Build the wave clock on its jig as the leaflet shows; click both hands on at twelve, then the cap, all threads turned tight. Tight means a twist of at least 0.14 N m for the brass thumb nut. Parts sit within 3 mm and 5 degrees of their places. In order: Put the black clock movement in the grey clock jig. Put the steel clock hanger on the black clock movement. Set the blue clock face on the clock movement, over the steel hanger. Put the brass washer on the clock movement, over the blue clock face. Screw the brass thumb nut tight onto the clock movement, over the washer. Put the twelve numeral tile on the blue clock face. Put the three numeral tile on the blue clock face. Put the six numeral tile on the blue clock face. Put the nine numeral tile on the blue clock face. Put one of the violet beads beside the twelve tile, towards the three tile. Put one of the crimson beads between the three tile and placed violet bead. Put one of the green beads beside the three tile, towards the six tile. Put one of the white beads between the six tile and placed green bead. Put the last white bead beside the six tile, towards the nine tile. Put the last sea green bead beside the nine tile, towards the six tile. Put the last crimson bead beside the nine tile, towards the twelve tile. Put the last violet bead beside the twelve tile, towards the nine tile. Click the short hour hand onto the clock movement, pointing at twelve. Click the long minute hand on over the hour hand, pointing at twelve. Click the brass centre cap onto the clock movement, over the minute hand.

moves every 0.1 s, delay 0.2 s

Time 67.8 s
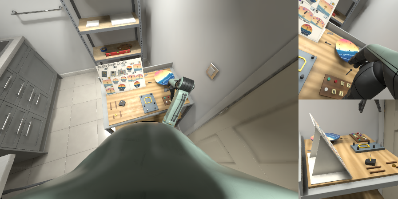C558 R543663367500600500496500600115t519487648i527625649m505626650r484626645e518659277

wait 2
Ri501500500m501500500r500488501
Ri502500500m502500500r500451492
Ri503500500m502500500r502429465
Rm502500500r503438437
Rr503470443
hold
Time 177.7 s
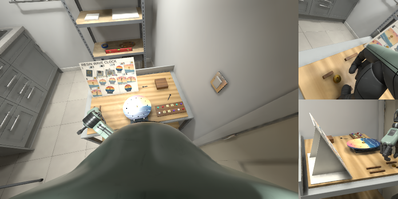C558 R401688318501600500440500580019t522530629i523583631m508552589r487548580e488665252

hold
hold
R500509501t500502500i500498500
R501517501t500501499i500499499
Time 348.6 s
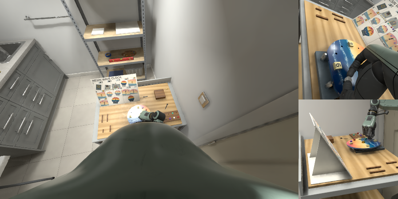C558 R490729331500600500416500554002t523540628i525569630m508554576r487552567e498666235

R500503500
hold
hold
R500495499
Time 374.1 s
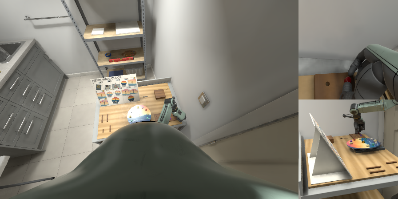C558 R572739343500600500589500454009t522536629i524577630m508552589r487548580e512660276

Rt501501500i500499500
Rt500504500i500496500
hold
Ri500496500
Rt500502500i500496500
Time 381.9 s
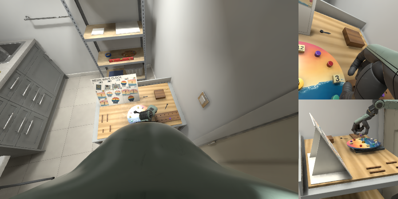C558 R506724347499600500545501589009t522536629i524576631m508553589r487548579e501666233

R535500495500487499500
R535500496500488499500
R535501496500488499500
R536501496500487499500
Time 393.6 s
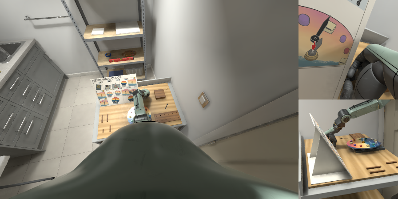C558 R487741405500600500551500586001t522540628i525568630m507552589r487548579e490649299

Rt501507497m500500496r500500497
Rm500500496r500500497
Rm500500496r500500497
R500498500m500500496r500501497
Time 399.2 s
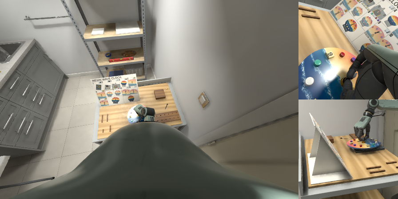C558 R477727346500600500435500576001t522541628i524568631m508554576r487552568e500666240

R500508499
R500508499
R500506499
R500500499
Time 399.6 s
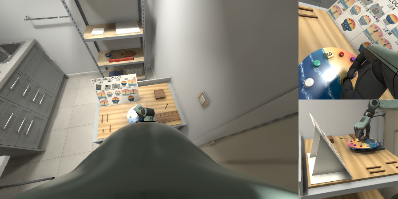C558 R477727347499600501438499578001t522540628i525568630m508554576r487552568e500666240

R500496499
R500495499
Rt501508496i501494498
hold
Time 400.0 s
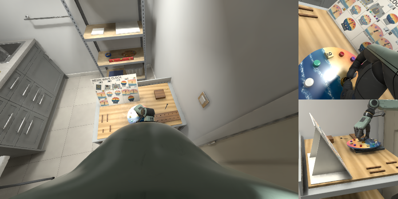C558 R477727346500600500438500578001t522541629i524568630m508554576r487552568e500666239

hold
hold
hold
R500500500t500506497
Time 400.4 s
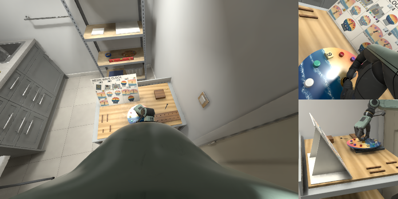C558 R477726346500600500438500578001t522541628i524569632m508554576r487552568e500666239

R500502500t500503499i500497499
Rt500499500i500501500
hold
Rt500499500i500502500
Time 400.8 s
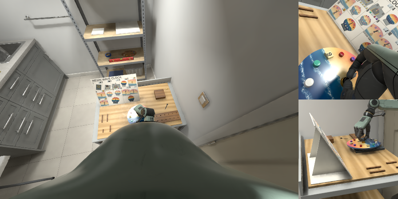C558 R477727346500600500438500578001t522541629i524569632m508554576r487552568e500666239

R500499500t500498500
R500491499t500496500i499506499m500499506r500498505
R501483500500501500500t500495500i499506499m500498509r500499506
R507485503500506500500t500497500m500499510r500499506
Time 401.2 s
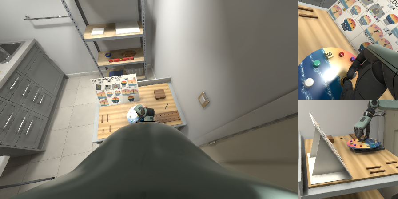C558 R477727346500600500438500578003t522540629i524570632m508554576r487552568e500666239

R513491506500512500500m500500507r500499506
R517498508500516500500m500500505r500498505
R519502510500518500500m500500503r500498505
R520504510500519500500
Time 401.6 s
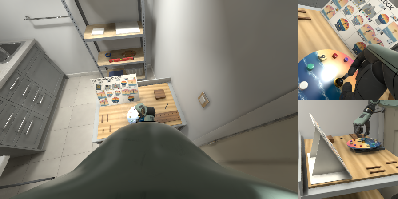C558 R480721347500600500446500584009t522536628i523576631m508552586r487550575e500666238

R520503509500519499500m500500501
R520503509500518499500
R519504510500518500500
R519504510500518500500
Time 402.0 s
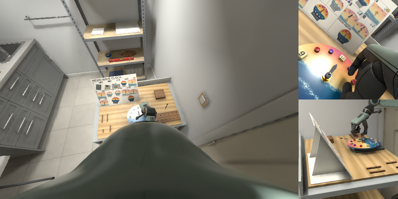C558 R489722351500600500472500596009t522536628i523576631m508552589r487548580e500666238

R520504509500518499500
R520503509501519499500
R519503510501519499500
R519504510500518499500
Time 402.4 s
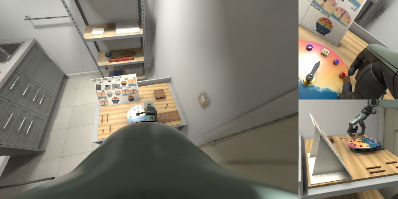C558 R497724356499600499499501600009t522536628i523576631m508552589r487548580e500666240

R520504509500518499500
R520504509500518499500
R519504510500518499500
R519504510500519499500
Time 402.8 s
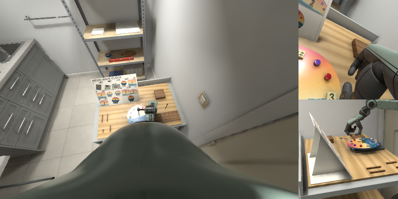C558 R507725360499600500528500596009t522536628i523576631m508552589r487548580e500666244

R519503509500519500500
R520503509500518500500
R520504509500518499500
R519504510500518499500
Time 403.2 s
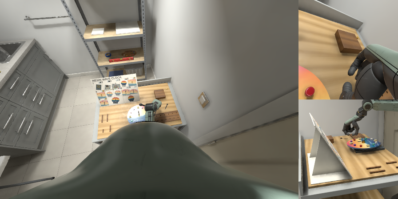C558 R515727364499600500555500584009t522536628i523576631m508552589r487548580e500666250

R519504510499518499500
R520503510499518500500
R520503510500518500500
R520504509500519499500
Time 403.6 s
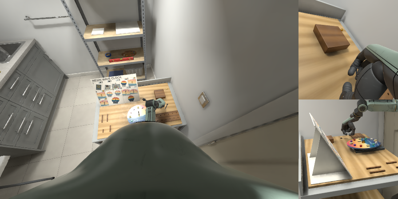C558 R524729369500600500576500565009t522536628i523576631m508552589r487548580e501665260

R520504509500519499500
R519503510500518500500
R519503510500518500500
R520503510500518499500
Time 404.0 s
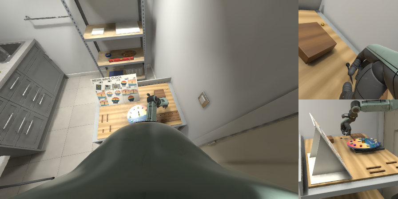C558 R533731373500600500591500540009t522536628i523576631m508552589r487548580e502663271

R520503509500518499500
R519503509500518500500
R519503509500517500500
R516503508499515500500
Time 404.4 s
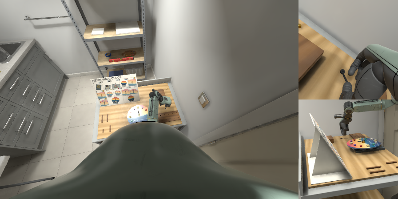C558 R542732377500600500599500513009t522536628i523576631m508552589r487548580e504658285

R512502506499511500500
R506500503500506500500
hold
R500500499
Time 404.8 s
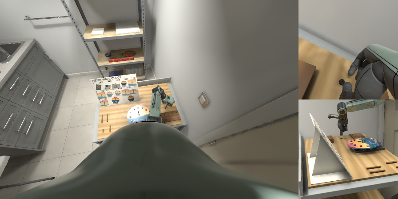C558 R549734380499600500600501492009t522536628i523576631m508552589r487548580e507650298

R500500500
hold
hold
hold
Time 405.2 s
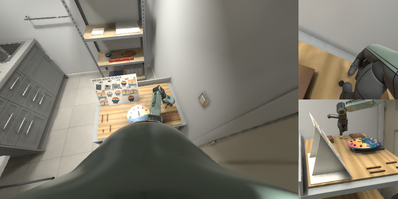C558 R550734381500600500599500488009t522536628i523576631m508552589r487548580e508650299

R500509500
R500518500
R500517501
R500513501e501490510
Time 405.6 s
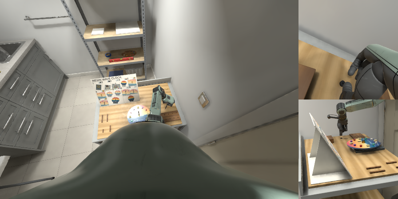C558 R550735381500600500599500489009t522536628i523576631m508552589r487548580e508649300

hold
hold
R500500499
hold
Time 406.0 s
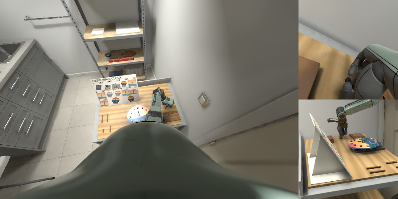C558 R550742381499600500599501489009t522536628i523576631m508552589r487548580e508646303

Rt500501500i500498500
Rt500505500i501495500
Ri501495500
Ri501495500
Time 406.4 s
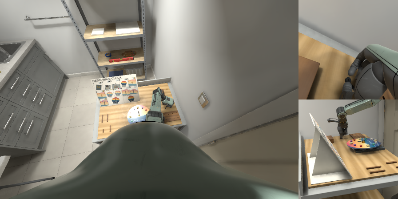C558 R550742381500600500599500489009t522536628i523576631m508552589r487548580e508646304

Ri500495500
Ri500495500
Rt500498500i500499500
Rt501501499i501498498m500500499r500500499
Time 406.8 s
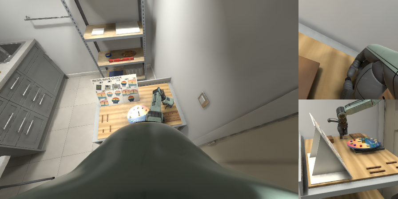C558 R550742381500600500599500489001t522541629i524570631m508552589r487548580e508647304

Rt501503498m500500497r500500497
Rt501504498i501496498m500500496r500500496
Rt500504499m500500496
Ri500496499m500500496r500501497
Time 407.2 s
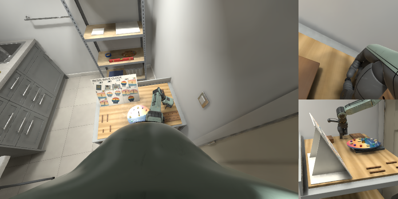C558 R550742381499600500599501489001t522540628i525569630m508552588r487548579e508647304

Rt500504499m500500497r500501497
R500499500t500505498i500495498m500500497r500501497
R500493500t501506498i501494497m500500497r500501497
R500484500
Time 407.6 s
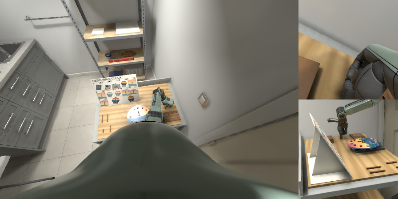C558 R550742381500600500599500489001t522541628i524568631m508552583r487549574e508647304

R500473500t501507497i502493496m500500497r500501497
R500464500
R497464498500496500500m500501497r500501497
R493468496500490500500
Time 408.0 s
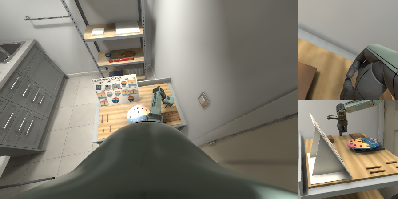C558 R550735381500600500599500489000t522541629i525568631m508552580r487550571e508649299

R490479495499486499500
R488492495499483499500m500501498r500501499
R487499494500482500500
R488500494500481500500
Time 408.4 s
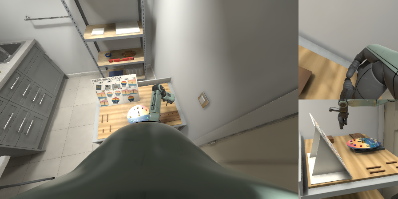C558 R547721380500600500600500502001t522541628i525568631m508553577r487551568e506655290

R488500494500481500500
R487501494500482500500
R487501494501482501500
R488500494501482501500
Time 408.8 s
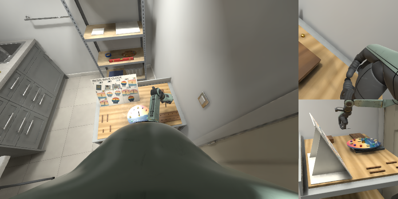C558 R542721377500600500595500530001t522541628i525568631m508554576r487552568e504660278

R488500494500482500500
R488500494500482500500
R488500494500481500500
R488500494500481500500
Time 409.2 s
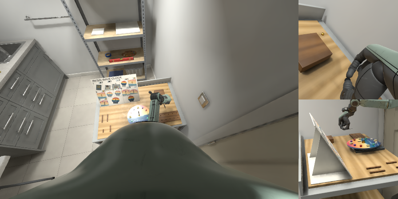C558 R536721375500600500583500556001t522541628i525568631m508554575r487552568e503663268

R487500494500482501500
R487500494500482501500
R488500494500482500500
R488501493500482500500
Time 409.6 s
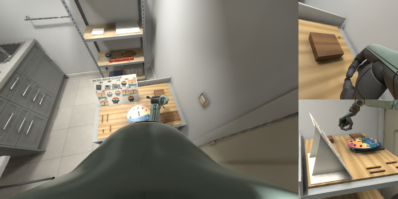C558 R530721372500600500563500577001t522541628i525568631m508554575r487552568e502665260

R488500494501482501500
R488500494500482501500
R488500494500482500500
R488500494500482500500
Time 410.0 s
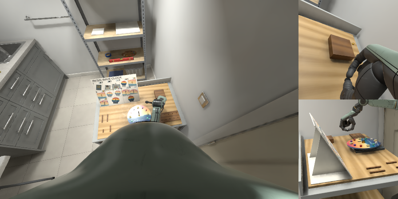C558 R525721369500600500539500592001t522541628i525568631m508554575r487552568e502666255

R488501494500482501500
R488500494500481501500
R487500494500481500500
R488500494500482500500
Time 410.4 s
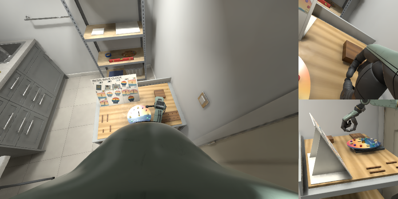C558 R519721366500600500512500599001t522541628i525568631m508554575r487552568e502666252

R488500494500482500500
R488500495500482501500
R488500494499482501500
R488500494499482500500
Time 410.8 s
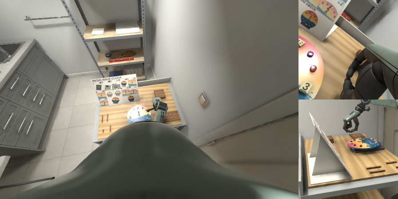C558 R514721364501600501483500599001t522541628i525568631m508554575r487552568e502666251

R488500494500482500500
R487500494500481501500
R487501494499481501500
R488500494499482500500
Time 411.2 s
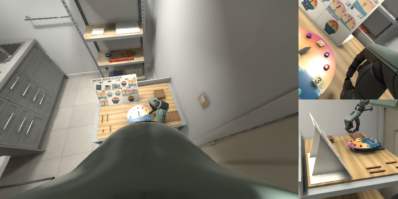C558 R509721361501600500459500591001t522541628i525568631m508554575r487552568e503666253

R488500495500482500500
R488500494500482500500
R488500494500482500500
R488500494499482501500
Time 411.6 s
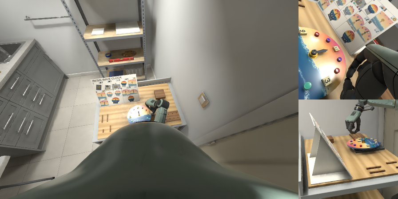C558 R502721358500600500432500573001t522541628i525568631m508554575r487552568e504665257

R488500494499482501500
R487500495500482500500
R487500495500482500500
R487500494499481500500
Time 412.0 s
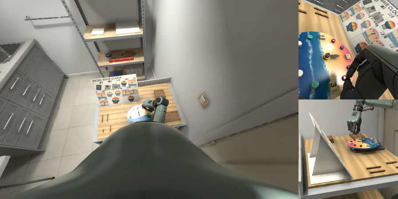C558 R497721356500600500414500551001t522541628i525568631m508554575r487552568e504665261

R488500493499482500500
R488500494499482501500
R488500494499482501500
R488499495500482500500
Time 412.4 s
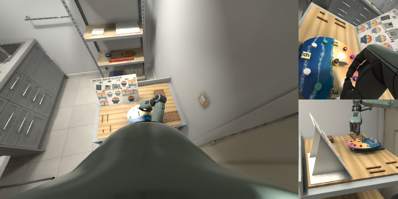C558 R491721353501600501403500525001t522541628i525568631m508554575r487552568e505664266

R487500494500482500500
R487500494500482500500
R488500494499482500500
R488500494499481500500
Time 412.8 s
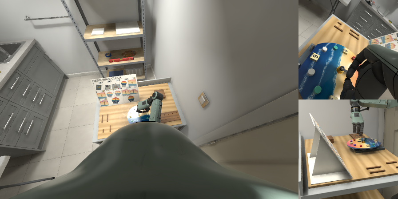C558 R486721350500600501400500496001t522541628i525568631m508554575r487552568e504662271

R488500494500482500500
R487500494500482500500
R489499495500484500500
R492499496499487500500
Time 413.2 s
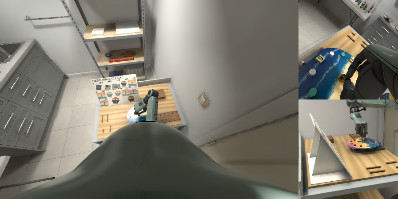C558 R480721347500600500405500468001t522541628i525568631m508554575r487552568e502661276

R495500497499492500500
R498500500
hold
hold
